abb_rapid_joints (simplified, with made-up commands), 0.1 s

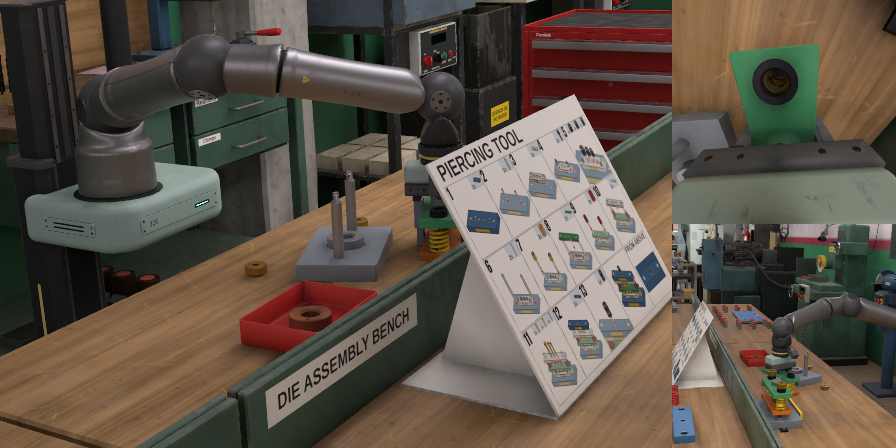R joints -154 -72 -114 64 -62 78 -82, 706 27 13, 0 0 -100, 92 39 0, 58. Torso joints 519. Base. Camera 1495 -1477 552, -53 80 -29, 84 54 -5
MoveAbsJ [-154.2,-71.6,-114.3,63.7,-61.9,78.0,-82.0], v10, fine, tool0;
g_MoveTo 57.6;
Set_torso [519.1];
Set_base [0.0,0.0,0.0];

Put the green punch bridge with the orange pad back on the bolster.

MoveAbsJ [-154.2,-71.4,-114.2,63.6,-61.9,78.2,-82.0], v10, fine, tool0;
g_MoveTo 29.6;
